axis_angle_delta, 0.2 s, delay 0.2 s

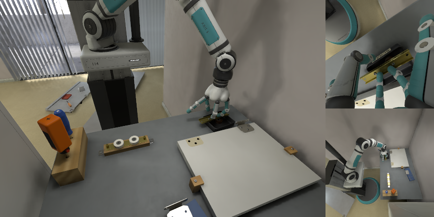R 448 443 46, 0 0 -100, 99 10 0, 42, tips 0 -29 147, 112 -36 129, 17 23 146, -17 23 146, -113 -37 129. Camera 923 31 493, -76 26 -59, 31 95 1

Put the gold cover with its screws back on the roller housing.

position: 1.0 0.1 0.1; gripper: 4.2; thumb: 0.0 0.0 -0.1; index: 0.0 0.0 0.0; middle: 0.0 0.0 0.0; ring: 0.0 0.0 0.0; little: -0.1 0.0 0.0
